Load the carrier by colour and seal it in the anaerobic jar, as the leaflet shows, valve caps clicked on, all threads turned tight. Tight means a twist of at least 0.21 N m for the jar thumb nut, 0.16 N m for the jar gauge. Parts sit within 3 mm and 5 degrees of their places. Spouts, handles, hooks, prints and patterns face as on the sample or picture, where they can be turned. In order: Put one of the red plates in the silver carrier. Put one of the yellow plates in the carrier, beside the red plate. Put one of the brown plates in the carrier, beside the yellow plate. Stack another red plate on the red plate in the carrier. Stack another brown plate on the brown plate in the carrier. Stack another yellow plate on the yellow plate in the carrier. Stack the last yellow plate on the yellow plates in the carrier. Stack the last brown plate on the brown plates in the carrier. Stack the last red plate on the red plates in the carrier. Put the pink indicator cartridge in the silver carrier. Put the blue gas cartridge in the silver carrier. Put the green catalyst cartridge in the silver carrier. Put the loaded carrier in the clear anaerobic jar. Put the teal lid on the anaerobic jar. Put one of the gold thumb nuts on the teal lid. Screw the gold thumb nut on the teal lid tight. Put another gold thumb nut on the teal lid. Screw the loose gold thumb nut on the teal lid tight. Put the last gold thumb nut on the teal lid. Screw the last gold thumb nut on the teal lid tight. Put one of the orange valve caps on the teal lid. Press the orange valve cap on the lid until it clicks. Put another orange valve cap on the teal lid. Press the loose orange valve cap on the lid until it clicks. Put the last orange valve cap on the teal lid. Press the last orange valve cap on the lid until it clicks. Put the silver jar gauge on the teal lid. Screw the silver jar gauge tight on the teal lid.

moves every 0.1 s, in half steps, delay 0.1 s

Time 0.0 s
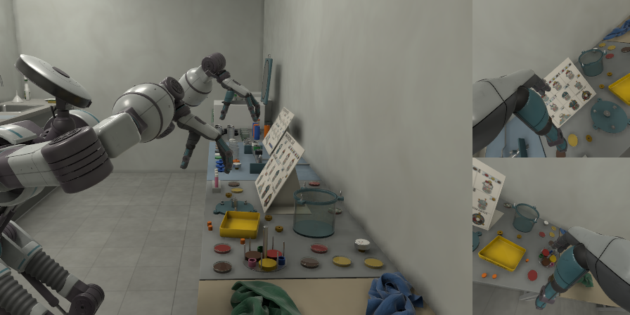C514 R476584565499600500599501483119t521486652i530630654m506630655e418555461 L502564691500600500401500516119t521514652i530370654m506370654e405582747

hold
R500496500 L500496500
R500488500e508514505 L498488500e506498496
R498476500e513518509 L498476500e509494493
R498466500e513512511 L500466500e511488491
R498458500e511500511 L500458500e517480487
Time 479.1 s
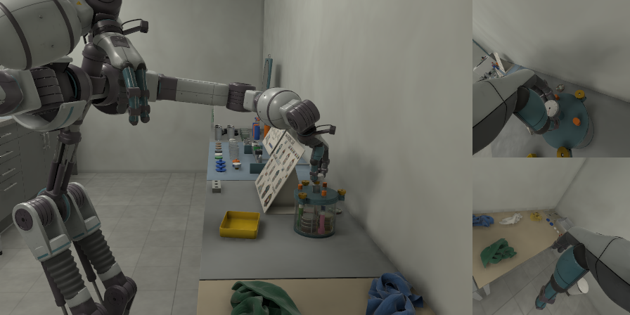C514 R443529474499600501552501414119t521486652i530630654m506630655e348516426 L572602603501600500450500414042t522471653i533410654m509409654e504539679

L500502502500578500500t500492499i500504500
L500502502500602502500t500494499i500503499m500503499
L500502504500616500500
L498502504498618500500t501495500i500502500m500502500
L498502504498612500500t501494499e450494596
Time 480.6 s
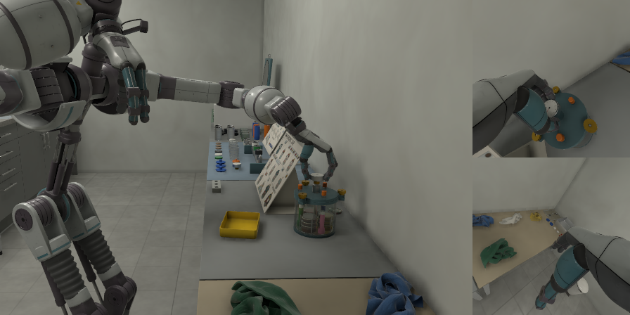C514 R443529474499600500552501414119t521486652i530630654m506630655e348516426 L572602604499600498403499476047t522475653i534407655m509406654e494543702

L504500498504382500500i500499500m499500500
L502500496504392500500i500504500m500504500e541518388
L500500496504414500500t500498500i500501500m500501500e531500409
L500498500504454500500t500492499i499503499m500503499e520470448
L500498500504504502500t501486498i499505499m500505499e508448497
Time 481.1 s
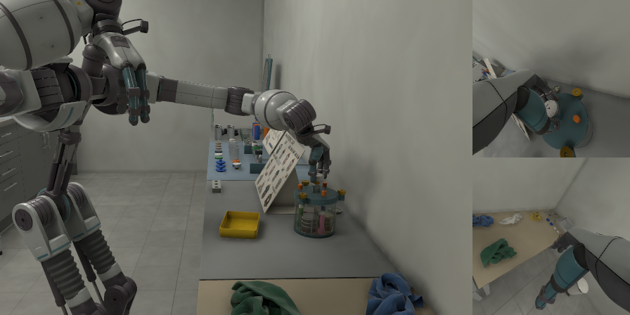C514 R443529474499600500552501414119t521486652i530630654m506630655e348516426 L573602603501600499449500414045t522473653i534408655m509407654e503544680

L498498502502552502500t501484497i499508499m500508498e492452545
L498498504500588500500t501486497
L498498504500610500500t500487497
L498498504500618500500t500490498i500504499m500505499
L498498504500616500500t499492499i500503500m500503500
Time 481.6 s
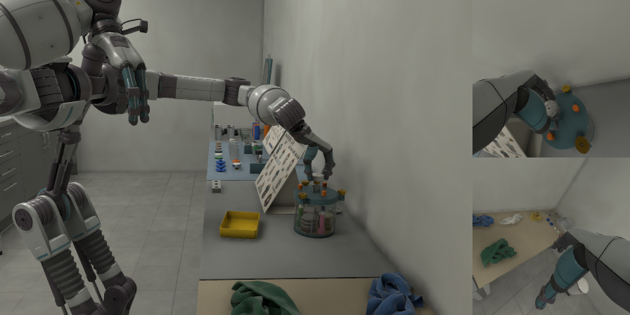C514 R443529474499600501552501414119t521486652i530630654m506630655e348516426 L572602603500600501404500470042t522472653i534411654m509408654e497537698

L498498504498608500500t499494499i500502500e453494588
L500498504496600500500t498495499i500501500m500502499e462484569
L500498504496584500500t498497499m500502499
L500498504496560500500t499498500i500501500m500501500
L502498502498514500500t500499500i500501500m500501500
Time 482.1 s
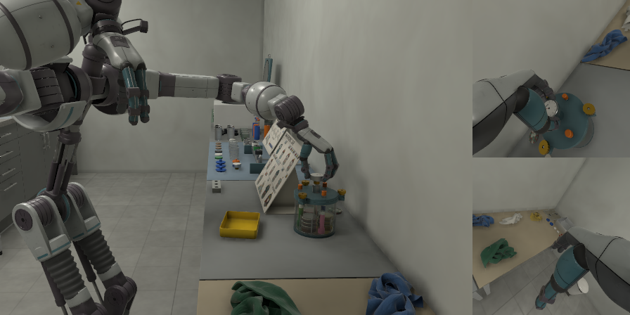C514 R443529474499600501552501414119t521486652i530630654m506630655e348516426 L572602604500600501412499547044t522472653i534410655m509407655e489535713

L502498500498468500500t501500500i499500500m500500501
L502500498498426500500i500499500e514544471
L502500498498400500500t500501500m500499500
L502502498500388500500i500499500m500498499
L504498496502384498500m500499499
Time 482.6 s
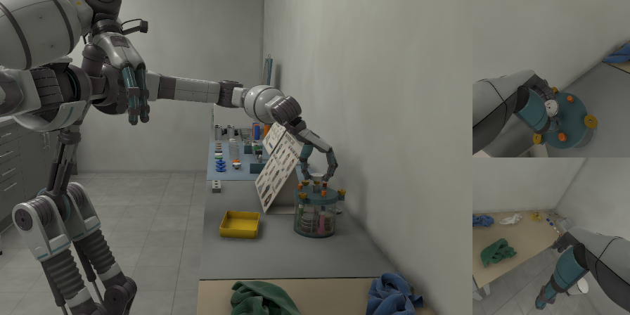C514 R443529474499600500552501414119t521486652i530630654m506630655e348516426 L572602604499600498401499486047t522474653i534408655m509406655e493542704

L504500496504382500500t500502500i500498500m500499500e549522386
L502500496504384502500t499500500i500502500m500502500e547518382
L502500496504404502500i500501500m500501500e538496399
L500502498504430502500t500495499i499503499m500502499e528474425
L500496500504480500500t500489498i499505499m500504499e514454475
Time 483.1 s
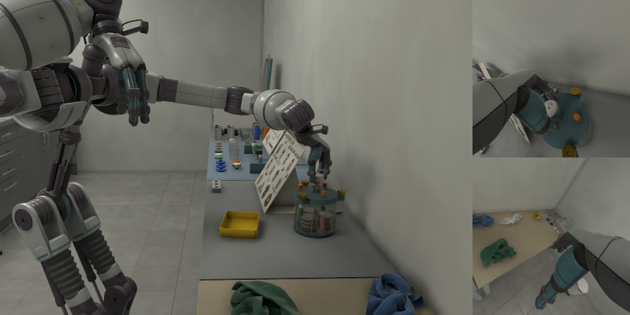C514 R443529474499600500552501414119t521486652i530630654m506630655e349516426 L573602603500600499448499414046t522474653i534409655m509407654e503543680

L498498502504530500500t501484497i499508499m500507498
L498500504502574500500t501485497m500508498e481472568
L498500504500602502500
L498500504500616502500t500488498m500506499
L496500504500618500500t500490498i500504499m500504499
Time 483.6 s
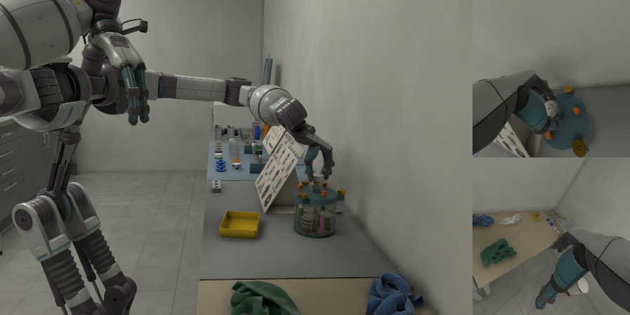C514 R443529474499600501552501415119t521486652i530630654m506630655e348516426 L572602603499600501408500461042t523472653i534411654m509409654e498537696

L498500504498612500500t499492498i500503499m500503499
L498500504498604500500t499494499i500502499m500502499e456492578
L500498504498592500500t498495500i499502500
L500498504496576500500t498493499i499503500
L502500502496540500500t499497500i500502500m500502500
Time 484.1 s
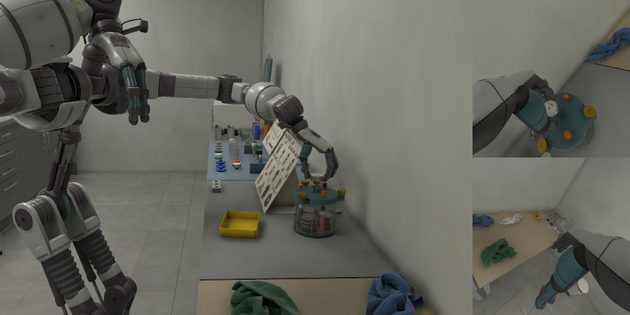C514 R443529474499600501552501414119t521486652i530630654m506630655e348516426 L572602603500600502408499539043t522473653i534410654m509408654e490535711

L502500502496492498500t500500499i501500500m500501500
L502500500498446500500m500499500e509524483
L502500498500412500500t501500500i500499500e521546458
L502500496500392500500t501501500i499499500m500499500
L504500498502384498500m500499500
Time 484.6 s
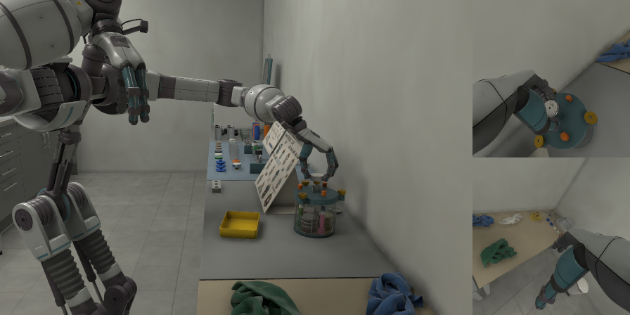C514 R443529474499600500552501414119t521486652i530630654m506630655e348516426 L572602604499600499400499507046t522474653i535409655m509406654e490540709

L504500498502382500500m500499500e550518394
L502500496502382500500m500501500
L502498496504394500500t499501500i500502500m500503500e543506388
L500500496504416502500t499499500i500501500m500501500e535484409
L502498498504454502500t499494500i499503500m500502500e524458448
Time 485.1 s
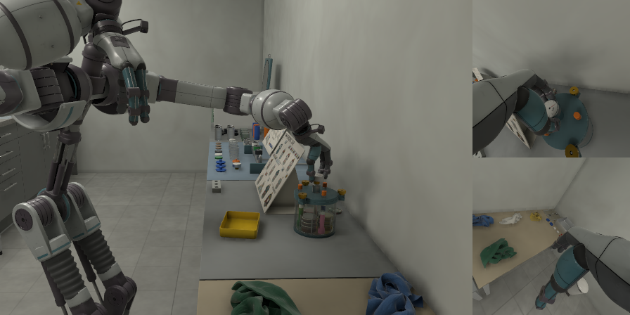C514 R443529474499600500552501414119t521486652i530630654m506630655e348516426 L572603603501600498439499420047t522476653i534409655m509408654e501546685

L500496500504504502500t500487498i499506499m500504499e506456498
L498498502502552500500t501484497i499508498m500507498e490468547
L496498502500590500500t501488498i500506499
L496498504500610500500t500489498i500506499
L496498504500618500500t499490498
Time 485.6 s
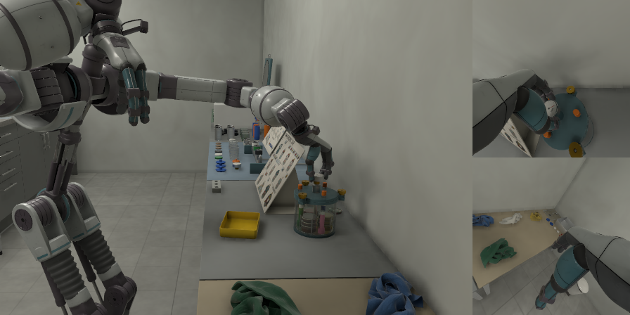C514 R443529474499600501552501414119t521486652i530630654m506630655e348516426 L572602603500600500413500451042t523472653i534411654m509408654e499538693

L498498504500616500500t499491498i499505499m500505499
L498498504498608500500t498493499i499503500m500503500
L498498504498600500500t498494500e460484570
L500498504496584498500t498495499
L500498504496562500500t499497499i500502499m500502499
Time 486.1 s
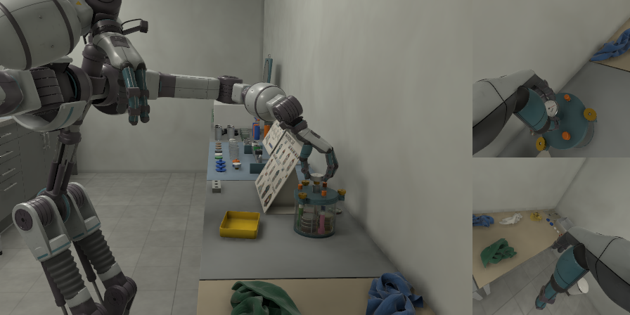C514 R443529474499600501552501414119t521486652i530630654m506630655e348516426 L572602603500600501408500539043t522472653i534411655m509408655e489535712

L500500504498516500500t500499500i500501500m500501500
L502498502498468500500t500500499i500500499m500500499
L502498500498426500500t500501500i500499500m500499500e514542471
L502500498500400500500
L502502498500388500500t500501500i500499500m500498500
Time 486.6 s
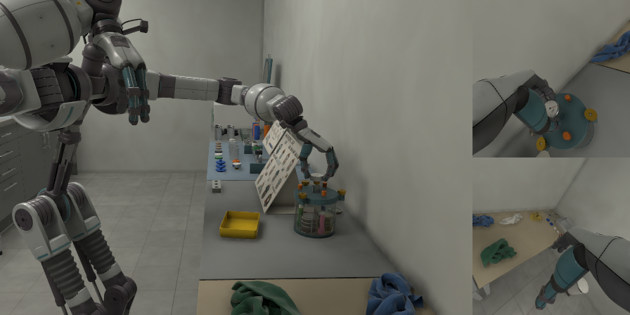C514 R443529474499600500552501414119t521486652i530630654m506630655e348516426 L572602604499600499401499516046t523474653i534409654m510407654e490538711

L504498496502384498500i499499500
L504500496502382500500t500501500e549522388
L502500496504384500500t499500500i500501500m500502500
L502498496504404502500t499501500i500503500m500505500e538498399
L500500496504428502500t500496500i500502500m499502500e530474423
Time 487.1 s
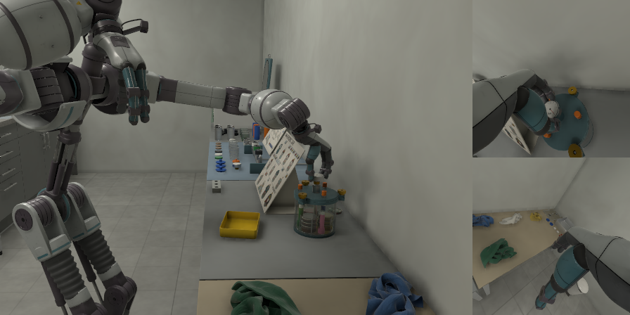C514 R443529474499600500552501414119t521486652i530630654m506630655e348516426 L572603603501600498440499420048t522476653i534409654m509407654e501546683

L500498500504460502500t500490499i499504499m499503499
L498498500502484502500t501484497i499506499m499505498
Lt501485497i499506499m500506498
Li499507499m500507499
L500498500502504500500t500488498m500506499e500488502
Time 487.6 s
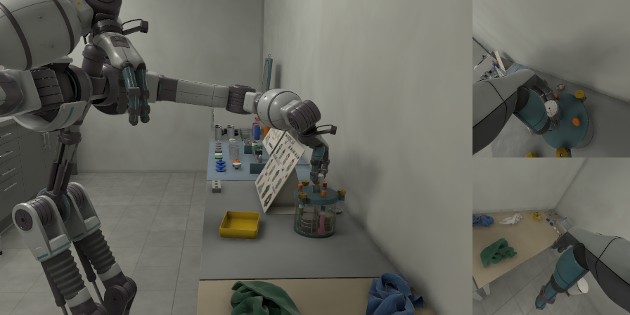C514 R443529474499600500552501414119t521486652i530630654m506630655e348516426 L573602603500600500455500410042t522472653i534410654m509409654e504543677

L500498500502522500500t500489498i499506499m500505499e498466520
L498498500500546500500t500491498i500504499m500504499e492456545
L498500502500576500500t500493499i500503500m500503499
L498500502500602502500t500494499m500502499
L496500504498616500500
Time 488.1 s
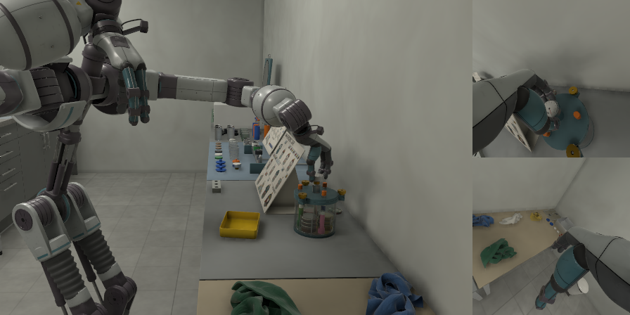C514 R443529474499600501552501415119t521486652i530630654m506630655e348516426 L572602603500600501418500442043t522473653i534411655m509409654e500536690

L496500504498618500500t500495499
L498498504498612500500e450492596
L498500502498604500500t498495500e458486576
L498498502496592500500t498494499
L500500504496576500500
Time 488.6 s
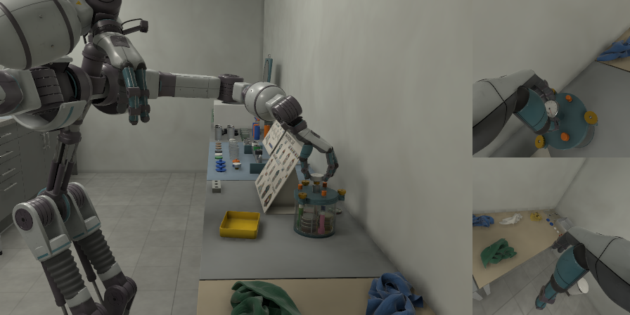C514 R443529474499600501552501414119t521486652i530630654m506630655e348516426 L572602603500600501405499532043t521473653i534410655m509408654e490534711

Lt500497500i500502500m500502500
L502498502498490500500t501501500i500501500m500501500
L502500500498446500500i500499500m500499500e510522481
L502500498500414500500t500501500e521546460
L500500498500398500500t500501500i500499500m500499500
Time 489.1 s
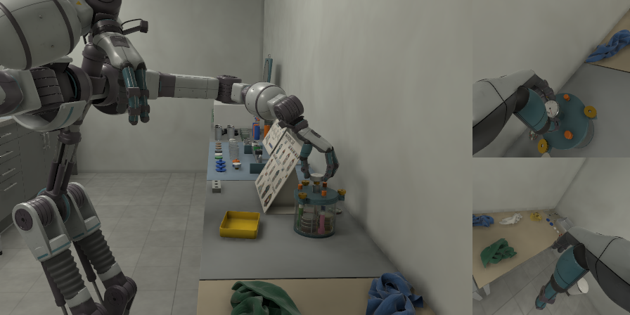C514 R443529474499600500552501414119t521486652i530630654m506630655e348516426 L572602604499600499401499517046t522474653i534409655m509407654e490539710

L502500498500388500500t500502500i500499500m500499500
L504498496502384498500t500501500e550516396
L502500496504382500500m500501500
L502498494504390500500t499500500i499502499m500502500e543516384
L500502496504412502500t500498500m501500500e532502405
